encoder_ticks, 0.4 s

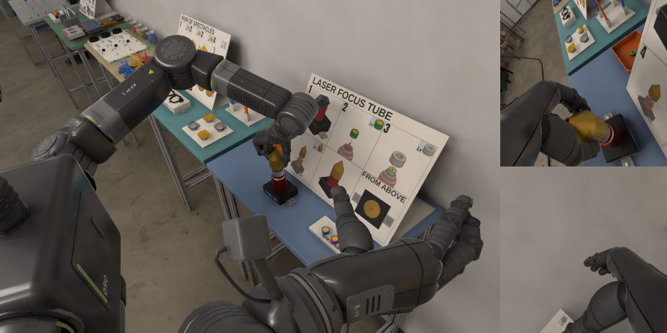R joints 63 61 -22 131 -129 67 -58, 470 -213 471, 59 79 -18, 80 -59 6, 96, tips 15 -12 123, 21 106 124, 4 106 125, -13 107 122, -28 104 102. L joints 109 31 -119 85 96 -107 161, 477 280 137, -1 0 -100, 41 -91 0, 39, tips 15 -19 124, 24 -73 126, 7 -73 125, -10 -43 56, -22 -42 51. Torso joints 324. Base. Camera 297 -415 756, 11 74 -66, 95 -27 -14
2765,2748,1802,3534,581,2813,1390,96,15,-12,123,21,106,124,4,106,125,-13,107,122,-28,104,102,3283,2405,689,3015,3139,828,3884,39,15,-19,124,24,-73,126,7,-73,125,-10,-43,56,-22,-42,51,324,0,0,2048

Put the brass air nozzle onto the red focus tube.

2764,2748,1802,3534,581,2812,1389,96,15,-12,123,21,106,124,4,106,125,-13,107,122,-28,104,102,3277,2406,690,3016,3137,832,3889,24,17,-36,121,23,-63,124,6,-64,123,-10,-43,56,-21,-42,51,324,0,0,2048
